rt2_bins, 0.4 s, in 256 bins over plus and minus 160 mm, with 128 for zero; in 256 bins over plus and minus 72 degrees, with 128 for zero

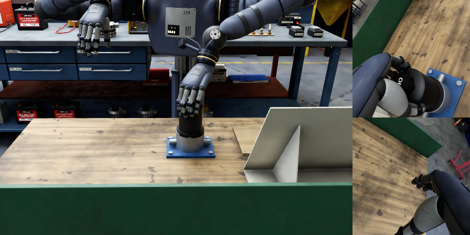R 472 -189 289, 0 0 -100, 100 0 0, 96, tips 15 -12 123, 21 106 124, 4 106 125, -13 107 122, -28 104 102. L 545 119 141, 0 0 -100, -92 39 0, 64, tips 15 -9 125, 21 -87 125, 4 -88 125, -13 -81 122, -28 -83 109. Camera 1455 265 551, -88 -18 -43, -21 98 1

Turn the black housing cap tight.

0 128 128 128 128 128 128 0 128 128 128 128 128 128 128 128 128 128 128 128 128 128 128 128 129 128 129 128 85 123 128 128 128 128 128 128 128 128 128 128 128 128 128 128 128
